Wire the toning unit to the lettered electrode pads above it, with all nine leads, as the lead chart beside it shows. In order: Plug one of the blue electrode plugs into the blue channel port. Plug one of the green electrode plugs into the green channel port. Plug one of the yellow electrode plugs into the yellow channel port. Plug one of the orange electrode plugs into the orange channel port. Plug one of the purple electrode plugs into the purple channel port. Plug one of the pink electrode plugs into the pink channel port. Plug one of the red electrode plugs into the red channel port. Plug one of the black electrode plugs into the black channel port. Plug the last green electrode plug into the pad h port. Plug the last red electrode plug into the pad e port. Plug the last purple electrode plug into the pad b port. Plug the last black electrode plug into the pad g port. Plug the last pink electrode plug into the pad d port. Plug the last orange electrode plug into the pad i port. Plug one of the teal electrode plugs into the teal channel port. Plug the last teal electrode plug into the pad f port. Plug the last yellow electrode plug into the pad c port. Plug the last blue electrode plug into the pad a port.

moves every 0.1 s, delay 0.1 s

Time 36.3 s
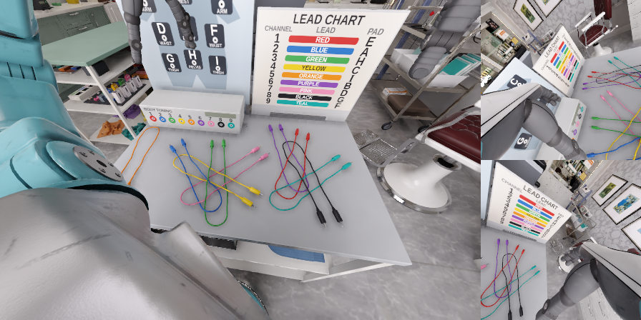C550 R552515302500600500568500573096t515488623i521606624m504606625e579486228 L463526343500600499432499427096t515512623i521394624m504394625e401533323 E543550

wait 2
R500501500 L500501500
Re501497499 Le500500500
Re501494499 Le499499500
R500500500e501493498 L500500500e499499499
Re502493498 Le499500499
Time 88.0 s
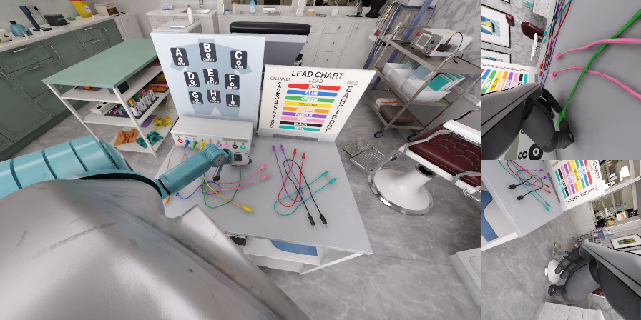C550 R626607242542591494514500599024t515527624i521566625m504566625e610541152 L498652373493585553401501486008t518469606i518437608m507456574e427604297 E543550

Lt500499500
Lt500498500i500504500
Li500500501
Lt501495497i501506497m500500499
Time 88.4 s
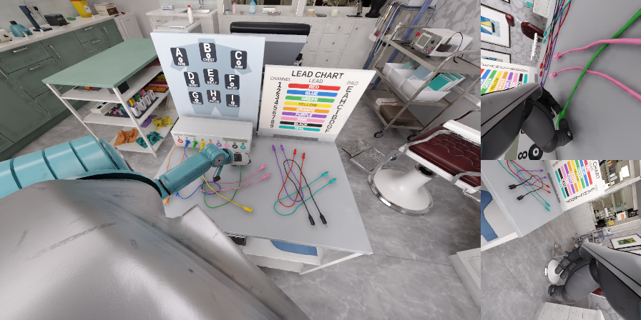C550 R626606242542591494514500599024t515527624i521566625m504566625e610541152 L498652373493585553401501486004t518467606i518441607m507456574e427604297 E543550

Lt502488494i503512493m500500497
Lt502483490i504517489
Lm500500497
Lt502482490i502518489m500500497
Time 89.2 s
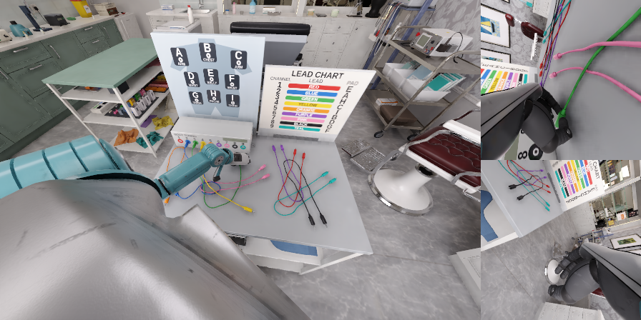C550 R626606242542591494514500599024t515527624i521566625m504566625e610541152 L498652373493585553401500486002t518465606i518442607m507456568e427604297 E543550

L502480494500503500500m500500497
L505465488499510500500t501484490i503516489m500500497e486489510
L508458479498520500500t500488493i502513493e477478521
L511459470497527501500t500489494i502512493m500499498e475471527
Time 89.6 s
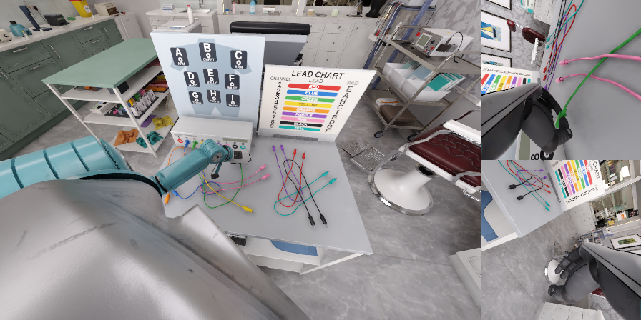C550 R626606242542591494514500599024t515527624i521566625m504566625e610541152 L499644370496585552400500493001t519466606i519442608m507456564e423602298 E543550

L514463463496530501500t501487494i499513492e480472527
L517473458496530501500t503486493i496514491e489478523
L520486456496530501500t504484491i500517488e498485519
L520502456496530502500i501518487e507494515
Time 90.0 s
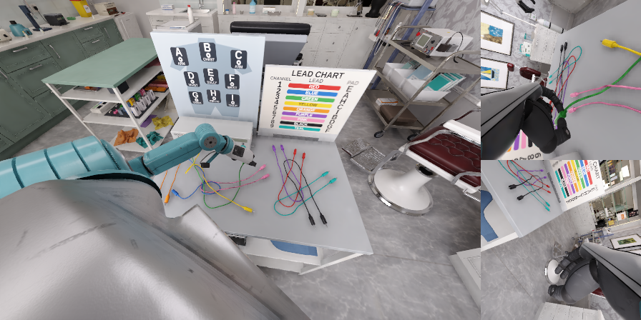C550 R626606242542591494514500599024t515527624i521566625m504566625e610541152 L506628354516587546406500534001t516464605i522442608m507455563e415591308 E543550

L519517457497531502500i502518487e514502510
L518527461497530502500t505483490e519508507
L516533467497529502500e524512505
L512534474498525502500
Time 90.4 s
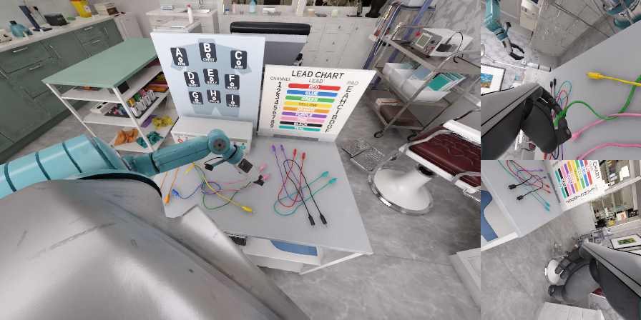C550 R626606242542591494514500599024t515527624i521566625m504566625e610541152 L515634336531590531430500571001t517465606i518442608m507455563e420591313 E543550

L508531482498519502500
L505525489499512502500
L502519496t501485492i503515490
L500513499500501500500t501488494i503512492
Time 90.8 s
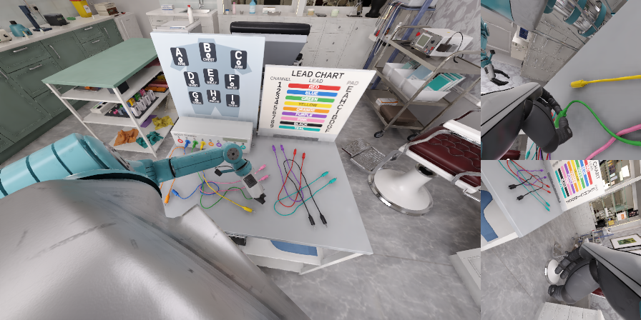C550 R626606242542591494514500599024t515527624i521566625m504566625e610541152 L519647327536591519453500588001t519465606i518443608m507455563e429596314 E543550

L499509500t500492497i501508495m500499499
L500505500t500493497
hold
Lm500500501
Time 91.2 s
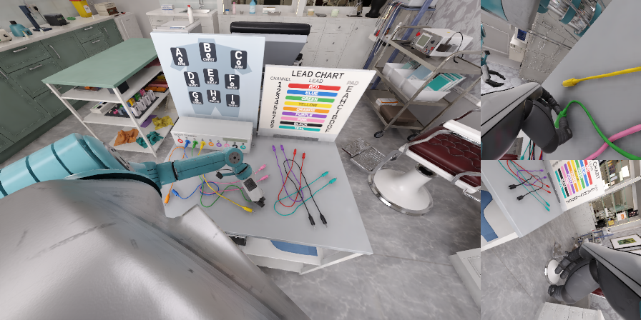C550 R626606242542591494514500599024t515527624i521566625m504566625e610541152 L519652327536591519454500589002t519466606i518442608m507454562e430597313 E543550

hold
hold
Lt500496499i501504498
Lt500499500i500501500m500500499
Lt500501500i500499500
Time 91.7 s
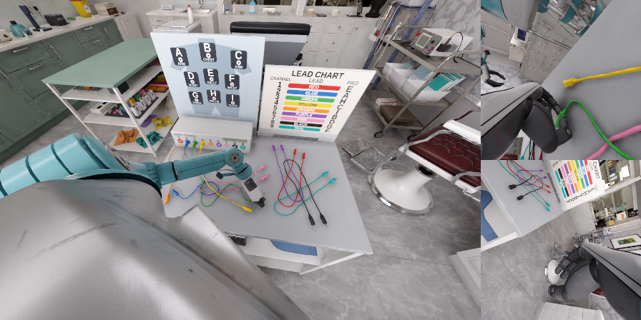C550 R626606242542591494514500599024t515527624i521566625m504566625e610541152 L519652327536591519454500589003t518466606i518442608m507454563e430597313 E543550

Lt500502500i500498500
Lt500503500i500498499
Lt500503501i499497500m500500501
Lt499506500i499493500m500501505
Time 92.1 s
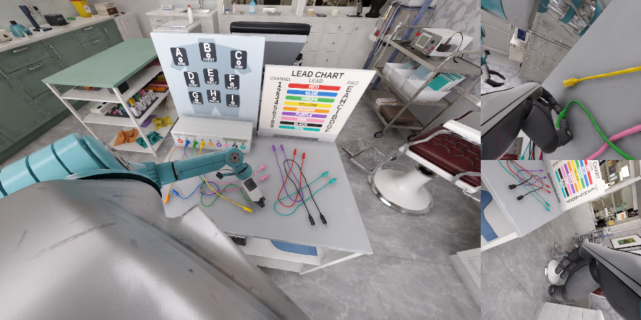C550 R626606242542591494514500599024t515527624i521566625m504566625e610541152 L519651327536591519454500589006t518468606i518440608m507454562e430597313 E543550

Lm500501506
Lm500500506
Lt499500500m500500506
Lt500499500m500501505
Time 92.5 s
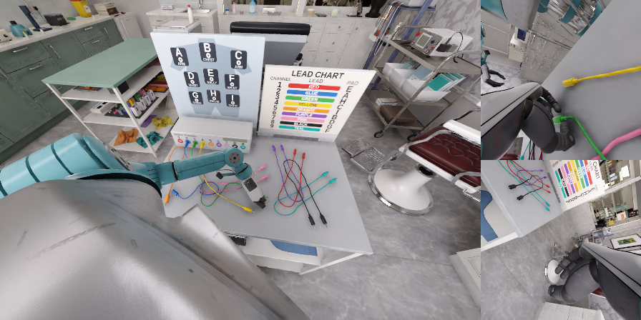C550 R626606242542591494514500599024t515527624i521566625m504566625e610541152 L519652327536591519454500589014t517474606i517434608m507455568e430597313 E543550

Lm500501504
L500499500m499501503
hold
L499494500m500500501
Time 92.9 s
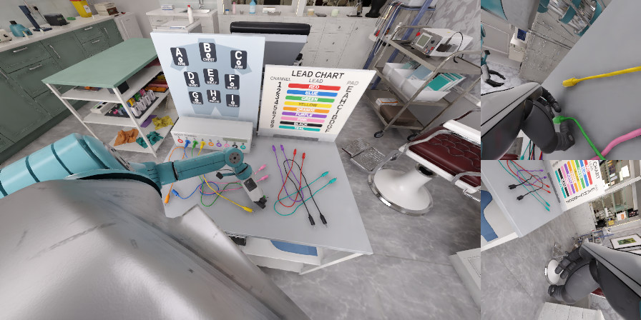C550 R626606242542591494514500599024t515527624i521566625m504566625e610541152 L519651326536591519454500589013t517473606i517433608m506456573e430597313 E543550

L500485500
L500478500
L500476500
L500477500
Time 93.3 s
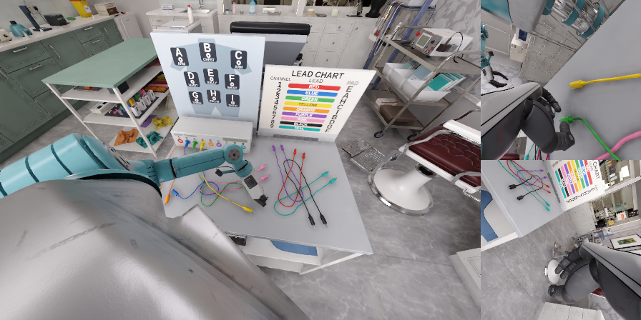C550 R626606242542591494514500599024t515527624i521566625m504566625e610541152 L519646327536591519454500589013t517473606i517433608m506456574e429595314 E543550

L500478500
L500483501
L500492500
hold
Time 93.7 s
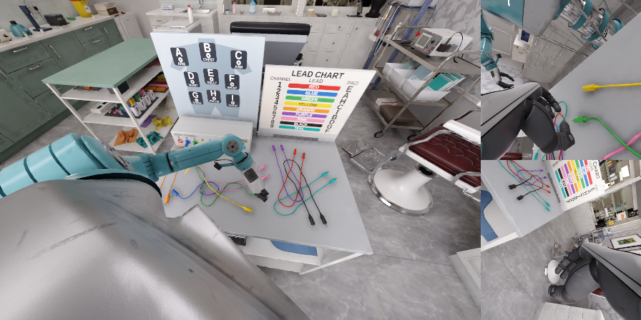C550 R626606242542591494514500599024t515527624i521566625m504566625e610541152 L519637327536591519454500589013t517473606i517433608m506456574e427592317 E543550

L500500500
hold
B501498503
B504490512
B509479526
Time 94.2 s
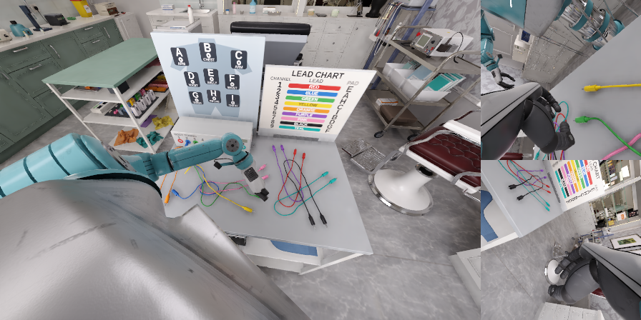C550 R626606242542591494514500599024t515527624i521566625m504566625e610541152 L519636327536591519454500589013t517473606i517433608m506456574e428592317 E543550

B514469539
B518461550
B521454559
B524449565
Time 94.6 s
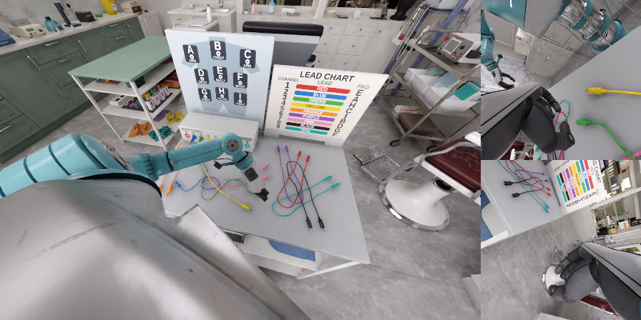C550 R626606242542591494514500599024t515527624i521566625m504566625e610541152 L519636327537591519454500589013t517473606i517433608m506456574e427592317 E543550

B526446570
B527444572
B526445571
B525447568
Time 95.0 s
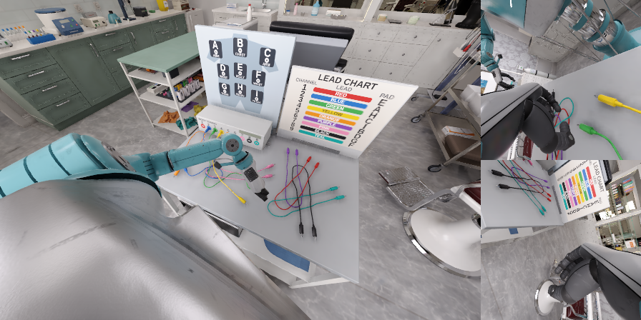C550 R626606242542591494514500599024t515527624i521566625m504566625e610541152 L519636327536591519454500589013t517473606i517433608m506456574e427592317 E543550

B523452563
B520458555
B516466544
B511475532
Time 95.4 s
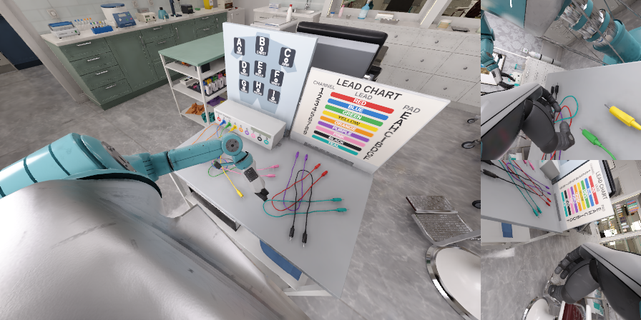C550 R626607242541591494514500599024t515527624i521566625m504566625e609541152 L519636327536591519454500589013t517473606i517433608m506456574e427592317 E543550

B506485520
hold
hold
hold
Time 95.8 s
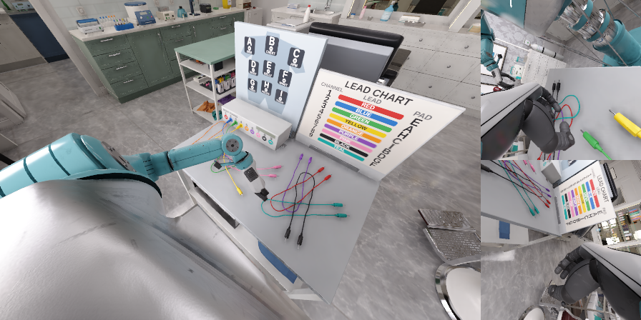C550 R626607242541591494514500599024t515527624i521566625m504566625e609541152 L519636327536591519454500589013t517473606i517433608m506456574e427592317 E543550

hold
hold
hold
hold
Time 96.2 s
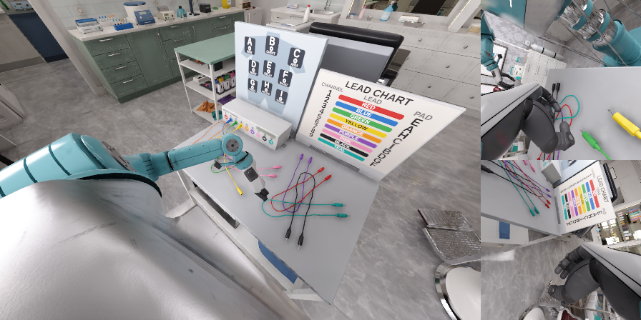C550 R626606242542591494514500599024t515527624i521566625m504566625e609541152 L519636327536591519454500589013t517473606i517433608m506456574e427592317 E543550

L491498506501494500500
L483496512502487500500
L480496514503478500500
L482496513503472500500
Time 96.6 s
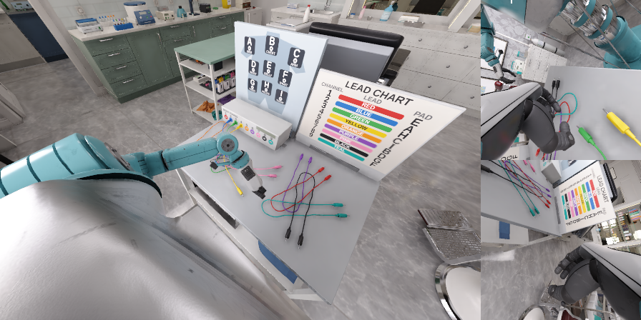C550 R626606242542591494514500599024t515527624i521566625m504566625e609541152 L515635329534591523446499584013t517473606i517433608m506456574e422590316 E543550

L482496513504469500500e475497479
L481495514504468501500e480503475
L479495516504468501500e486507472
L477495518503468501500e492511471
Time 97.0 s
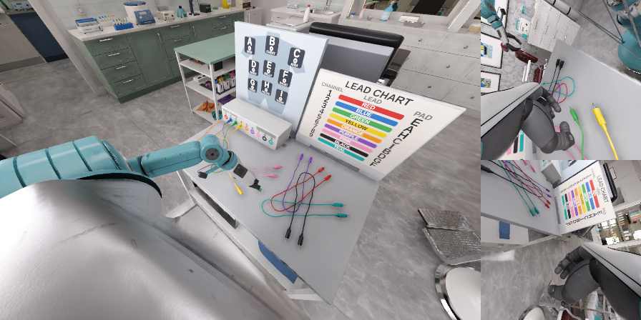C550 R626606242542591494514500599024t515527624i521566625m504566625e610541152 L506633336519590540415494552013t517473606i517433608m506456574e412589308 E543550

L476496519503468502500e498514471
L475496520503468502500e504516472
L474495522502468502500e508517475
L472496523501468502500e512517480
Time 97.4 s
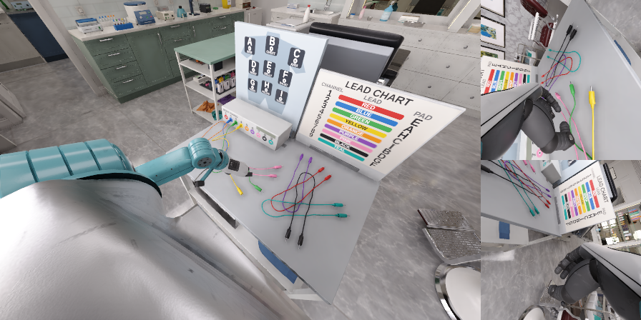C550 R626606242542591494514500599024t515527624i521566625m504566625e610541152 L495631344495588548401491507013t517473606i517433608m506456574e410594296 E543550

L472497524501468502500
L472497524501468502500
L472497524501468502500
L471498525501468502500
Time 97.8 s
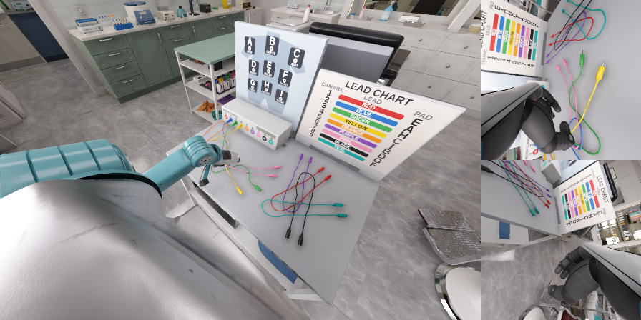C550 R626606242542591494514500599024t515527624i521566625m504566625e610541152 L482630354472587541409489461013t517473606i517433608m506456574e416601289 E543550

L472498525501468502500
L472499524501468501500
L473500524501468501500
L473500524501468501500
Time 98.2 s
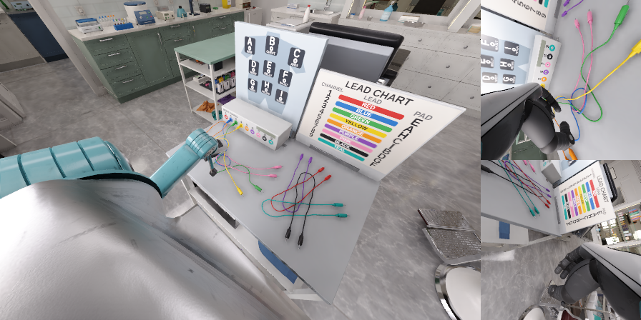C550 R626606242542591494514500599024t515527624i521566625m504566625e610541152 L468629364454586524438488423013t517473606i517433608m506456574e425606289 E543550

L474501523501468501500
L475502522501468500500
L476502521502468500500
L477503521502469501500
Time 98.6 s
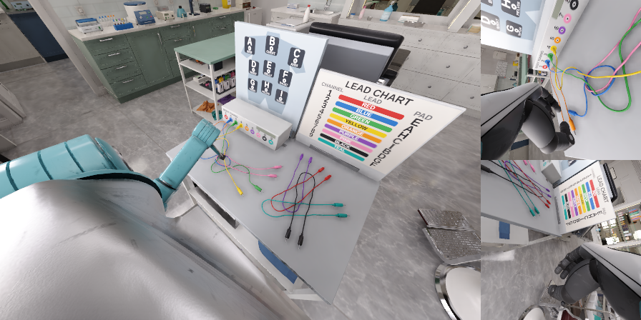C550 R626606242542591494514500599024t515527624i521566625m504566625e610541152 L456629373448585501481490402013t517473606i517433608m506456574e435608296 E543550

L479504520502469501500
L481505518502468501500
L482506516503468501500
L484507514503469501500
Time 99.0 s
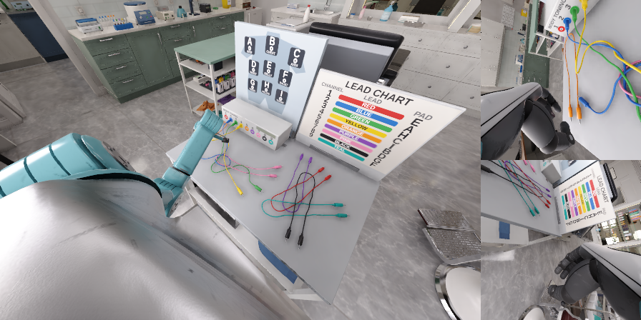C550 R626606242542591494514500599024t515527624i521566625m504566625e610541152 L446631381451585479529493404013t517473606i517433608m506456574e446606305 E543550

L487509513502469502500
L489510512502470502500
L491513509502475502500
L493515506502481502500
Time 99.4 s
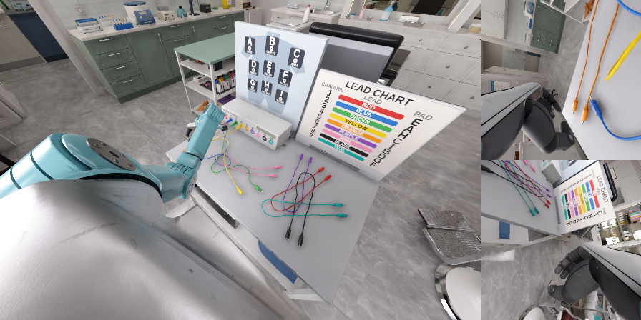C550 R626606242542591494514500599024t515527624i521566625m504566625e610541152 L440634386463585462569498428013t517473606i517433608m506456574e455600317 E543550

L496510503501490501500
hold
hold
hold
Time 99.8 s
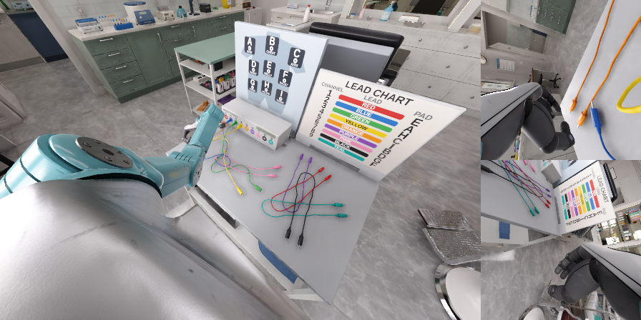C550 R626606242542591494514500599024t515527624i521566625m504566625e610541152 L438638387469585457581500442013t517473606i517433608m506456574e458596322 E543550

hold
hold
L505514494500498500500
L508526488500497500500
L505525491500498500500
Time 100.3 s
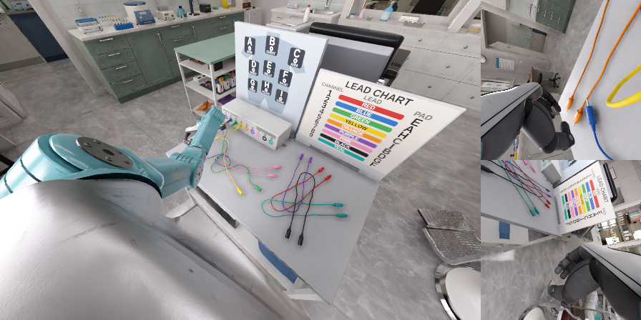C550 R626606242542591494514500599024t515527624i521566625m504566625e610541152 L440643385470585456582500443013t517473606i517433608m506456574e459597321 E543550

L501518498
L498511502
L496507503
L496506503
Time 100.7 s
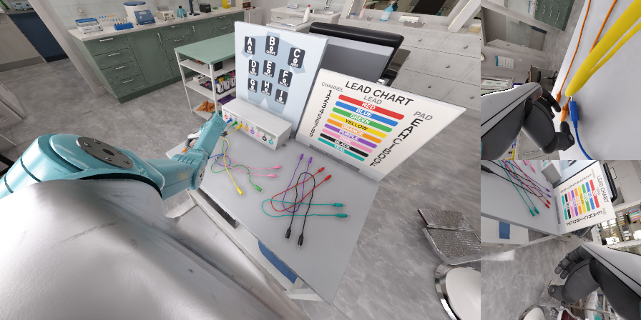C550 R626606242542591494514500599024t515527624i521566625m504566625e610541152 L440650384470585456583500444013t517473606i517433608m506456574e460597320 E543550

L497506502
L499505501
L500504501
hold
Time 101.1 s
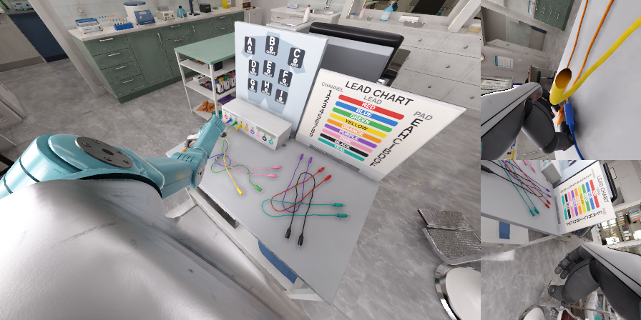C550 R626606242542591494514500599024t515527624i521566625m504566625e610541152 L439652385470585456583500444013t517473606i517433608m506456574e460596321 E543550

L500502500
hold
hold
Lt500498500i500502500
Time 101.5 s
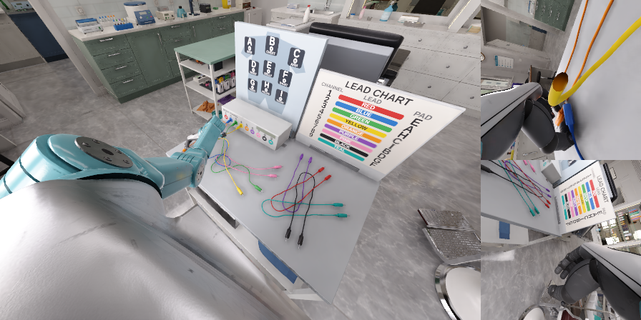C550 R626606242542591494514500599024t515527624i521566625m504566625e610541152 L439652385470585456583500444013t517473606i517433607m506456574e460596322 E543550

Lt501495500i501505500
hold
Li501505500
Lt500498500i500504500
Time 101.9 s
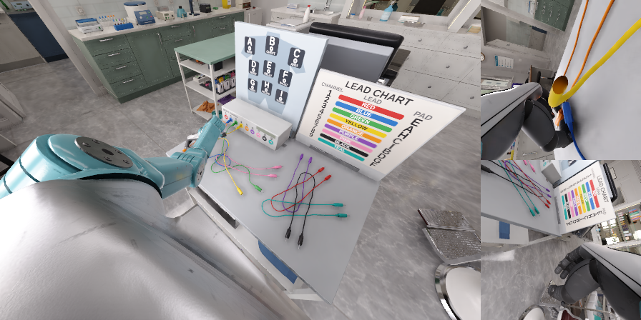C550 R626606242542591494514500599024t515527624i521566625m504566625e610541152 L438652385470585457583500444007t517469606i518437607m506456574e460596321 E543550

Li500504500
Lt500498501i500504501
Li500499501
Lt501496498i501505498m500500499
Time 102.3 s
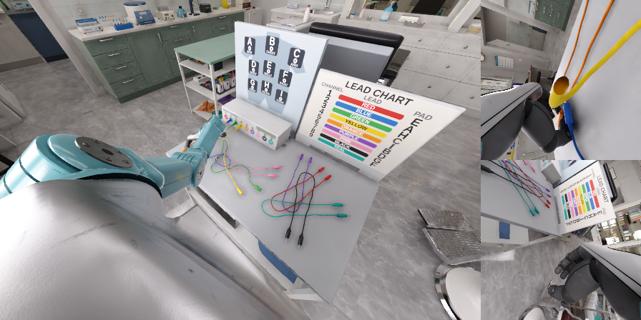C550 R626606242542591494514500599024t515527624i521566625m504566625e610541152 L438652385470585457583500444004t517467607i518441608m507456574e460596322 E543550

Lt502488493i503511493m500500497
Lt503483489i504517489
Lm500500497
Lt502482490i502517490m500500497
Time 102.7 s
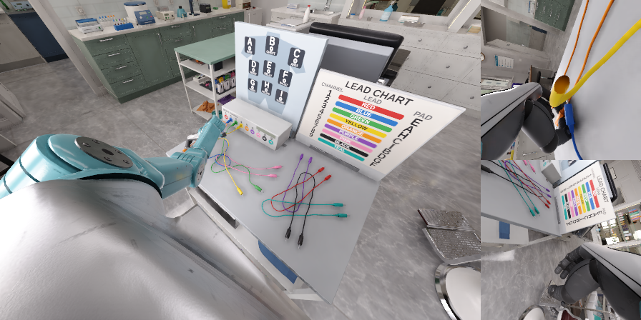C550 R626606242542591494514500599024t515527624i521566625m504566625e610541152 L439652385470585457583500444002t518466605i519442606m507456571e460596321 E543550

Lm500500497
Lm500500497
Lm500500497
L500498499500501500500
